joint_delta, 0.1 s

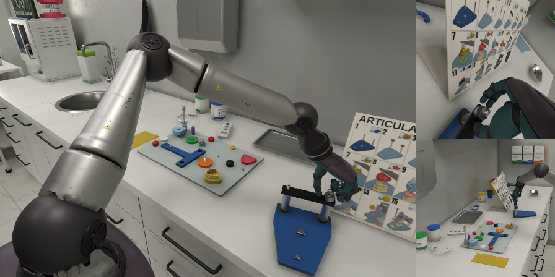R joints -22 58 -65 91 48 33 12, 587 -247 111, -1 2 -100, 47 -88 -2, 35, tips 15 22 124, 24 72 125, 7 72 125, -10 39 62, -21 39 57. Torso joints 681. Base. Camera -3 -321 549, 68 56 -48, 63 -78 -1

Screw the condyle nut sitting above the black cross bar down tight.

R708324789549550355046501t500500500i500500500m500500500r500500502l501500502 B500500500
